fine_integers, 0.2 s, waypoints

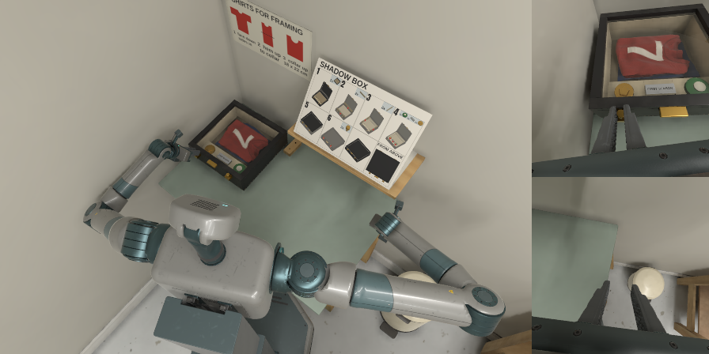R 391 -498 160, 31 -15 -94, -42 -91 0, 42. L 642 383 109, 54 -19 -82, -34 -94 0, 14. Base. Camera -207 -286 1565, 46 19 -87, 23 -97 -9
39141,-49788,16011,29472,-6500,5178,4196,64237,38279,10906,28598,-4947,9066,1357,0,0,0

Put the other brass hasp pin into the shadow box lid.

39230,-49754,16003,29464,-6499,5177,4196,64223,38193,9952,28645,-4939,8844,5,14,5,1
